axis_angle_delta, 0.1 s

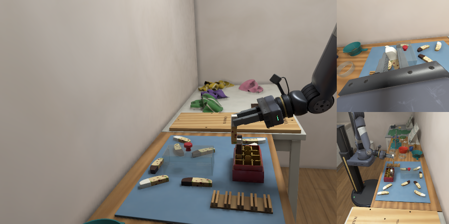R 457 -165 209, 95 16 -26, 21 -97 14, 26. Base. Camera 360 604 463, 37 -89 -27, -93 -36 -8

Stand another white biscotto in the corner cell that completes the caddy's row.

position: -1.1 -0.8 -0.3; rotation: 0.76 0.15 -0.63 8.1; gripper: 2.4
base: 0.0 0.0 0.0
